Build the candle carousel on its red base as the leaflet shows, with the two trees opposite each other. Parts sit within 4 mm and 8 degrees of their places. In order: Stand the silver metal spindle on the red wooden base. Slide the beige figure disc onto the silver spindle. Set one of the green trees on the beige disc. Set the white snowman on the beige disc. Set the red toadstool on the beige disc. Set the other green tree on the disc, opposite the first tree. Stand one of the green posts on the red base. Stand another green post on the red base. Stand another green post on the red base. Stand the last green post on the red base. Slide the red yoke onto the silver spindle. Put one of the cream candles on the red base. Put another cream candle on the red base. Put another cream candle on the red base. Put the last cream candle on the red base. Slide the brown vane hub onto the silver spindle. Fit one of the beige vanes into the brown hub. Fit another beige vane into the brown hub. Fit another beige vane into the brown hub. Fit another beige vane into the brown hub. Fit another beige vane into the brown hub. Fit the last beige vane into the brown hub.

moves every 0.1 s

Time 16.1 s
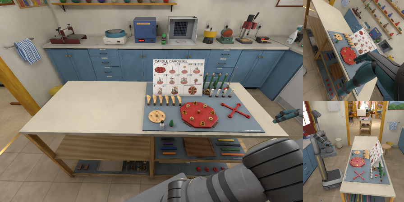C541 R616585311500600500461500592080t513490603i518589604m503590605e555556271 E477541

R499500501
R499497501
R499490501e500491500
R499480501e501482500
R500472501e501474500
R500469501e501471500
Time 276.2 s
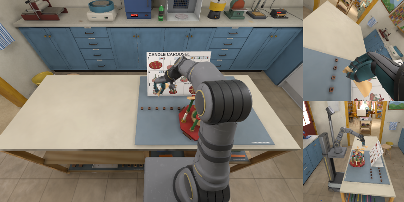C552 R514630371504600493417508556007t513530605i520550606m505551606e538552291 E500552

R531459489499526497500
R531462489499525498500
R531467489499525498500
R531470489499526498500
R531474489500526498500
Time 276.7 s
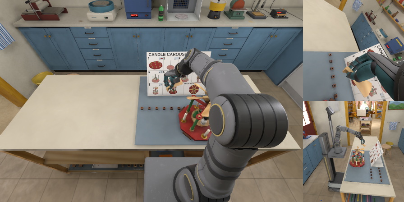C552 R526616366504599490442510581007t513530605i520550606m505551606e540547277 E500552

R531478489500526498500
R531481489500526498500
R532483488500526498500
R533484488500526498500
R533485487500526498500
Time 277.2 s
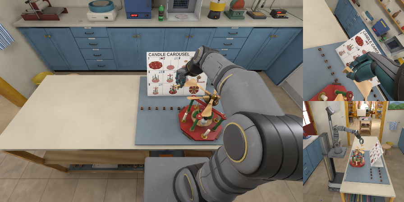C552 R538609361503599489474511596007t513530605i520550606m505551606e542545266 E500552

R533485486500526497500
R533485486500526497500
R533485486500526497500i498492497m500492496
R533487486500526498500
R533488485500526498500
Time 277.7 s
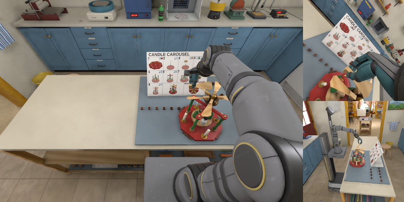C552 R551603356502599489508511599007t513530605i520550605m506550605e543545258 E500552

R534489485500526498500
R534489485501526498500
R534491485501526498500
R533492485502526498500
R533495486502526498500
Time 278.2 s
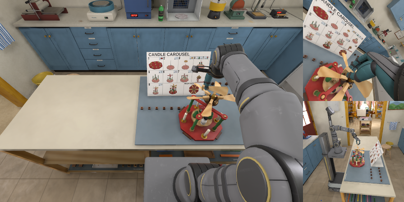C552 R563600350500599490539509592007t513530605i519550605m506550605e542545253 E500552

R533497486502526498500
R532500487503525497500
R531503487503526497500
R529509488503526497500
R527515489503526497500
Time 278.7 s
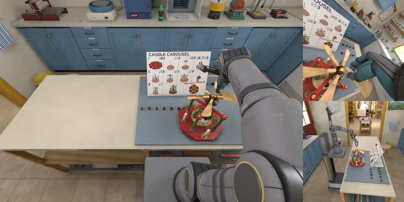C552 R576600345500600494571504570007t513530605i519550605m506550605e541546251 E500552

R523523491503524497500
R517531493503521497500
R511529496502515497500
R505520498501509498500
hold
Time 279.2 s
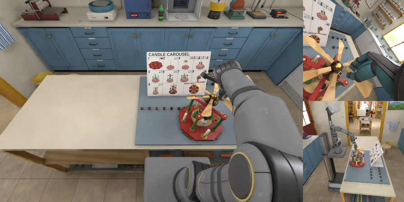C552 R581610342503600497585499552007t513530605i519550605m506550605e540545254 E500552

R501504500
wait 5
R500500501
hold
hold
R499504500502501503500
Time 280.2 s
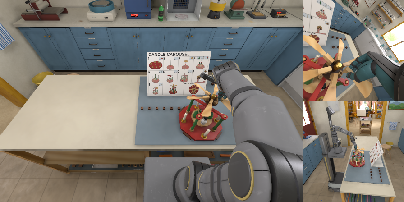C552 R581611342503600497586499552007t513530605i519550605m506550605e540545254 E500552

R498507499504502505500
R498510499
R499512499t501514495m499494497
R500512500501499501500
R501512500500498501500
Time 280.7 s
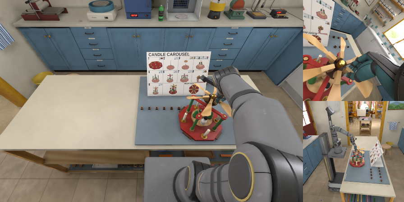C552 R580615342498600501586501551007t513530605i519550605m505550605e540545254 E500552

hold
hold
hold
hold
Rt501511497i499494498m500495498
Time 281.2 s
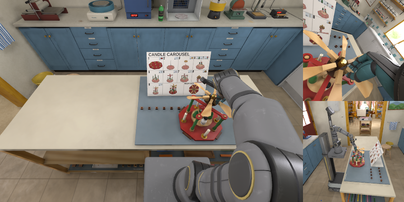C552 R580616342498600500586502552007t513530605i519550605m505550605e540545254 E500552

Rt500504499i500498499m500498499
Rt500499500i500501500m500501500
Rt500499500i500502500m500502500
Rt500499500i500502500m500502500
Rt500498500i500503500m500502500
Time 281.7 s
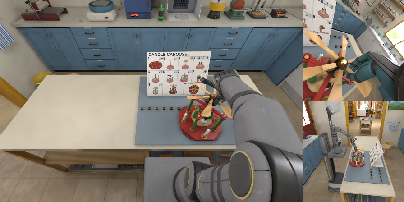C552 R580616342498600500586502552012t512528605i519552605m505553605e540545254 E500552

Rt500497500i500503500m500503500
Rt500496500
Rm500501500
hold
hold
hold
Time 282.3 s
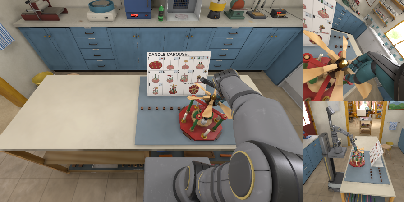C552 R580616342498600500586502552018t512524605i519554605m505555605e540545254 E500552

R501489501
R501478501t501498499i501502500m500502500
R505468501t501495499i501505500m500505500
R510464499t500499500i500502500m500502500
R524463496t500494500i500506500m500506500
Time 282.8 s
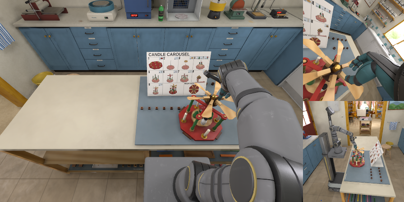C552 R582607342498600500586502552024t513521604i520558605m505558605e540545252 E500552

R539463493t500497500i500503500m500503500
R552466490t500492500i500508500m500508500
R560470487t500498500i500502500m500501500
R564474486t500494500i500506500m500506500
R564476486t500493500i500507500m500507500
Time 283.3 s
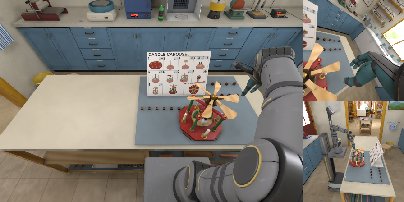C552 R602595337497600500585502552038t513514604i520565605m505565605e541545254 E500552

R556481488500500499500
R545485491
R529490494
hold
hold
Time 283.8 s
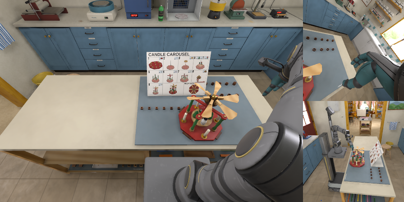C552 R616590334498600500585502552049t513509605i520570605m505570605e544545260 E500552

hold
hold
hold
hold
hold
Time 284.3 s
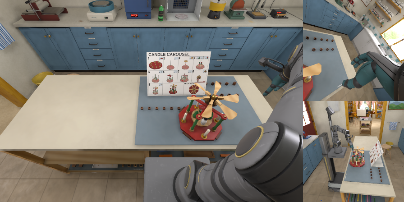C552 R617590334498600500586502552049t513509605i520571605m505570605e544545260 E500552

hold
hold
hold
hold
hold
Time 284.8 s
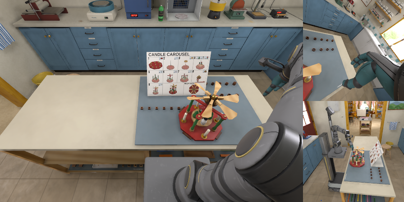C552 R617590334498600500586502552049t513509605i520571605m505570605e544545260 E500552

done
